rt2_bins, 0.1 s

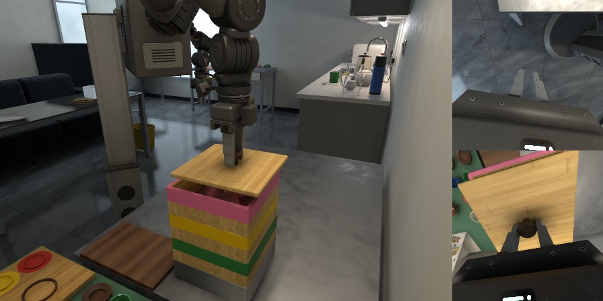R 94 -572 306, 0 0 -100, 77 64 0, 33. L 329 330 222, -1 0 -100, -90 -44 1, 16. Base. Camera -142 -1082 548, 36 85 -38, 92 -40 -1

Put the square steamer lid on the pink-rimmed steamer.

0 126 131 126 128 128 128 255 128 128 128 128 128 128 217 128 128 128
